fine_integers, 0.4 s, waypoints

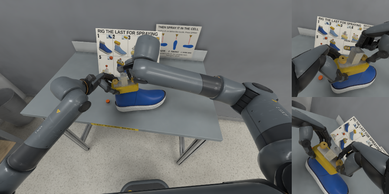R 554 22 203, 0 0 -100, 93 38 0, 6, tips 14 30 123, 25 62 124, 6 44 65, -13 41 57. L 543 107 167, 10 -70 -71, -99 -14 0, 52, tips 17 -12 124, 27 -79 125, 6 -80 125, -15 -73 121. Base. Head -4 51. Camera 126 -5 594, 63 -4 -78, -7 -100 0
55355,2220,20306,17530,26048,21,644,1412,3024,12283,2490,6219,12398,560,4417,6460,-1339,4118,5747,54291,10672,16734,18976,-16516,7846,5153,1739,-1163,12361,2651,-7942,12461,560,-7989,12500,-1487,-7256,12133,0,0,0,-712,8911

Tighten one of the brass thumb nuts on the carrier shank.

55456,2097,20391,20390,23767,-7,0,2136,5874,11109,2293,3660,11132,560,4515,6354,-1324,4124,5728,54294,10739,16720,18979,-16512,7834,3672,2039,-5163,11261,2459,-5377,11872,560,-6534,12072,-1507,-7223,12099,0,0,3,-687,8904
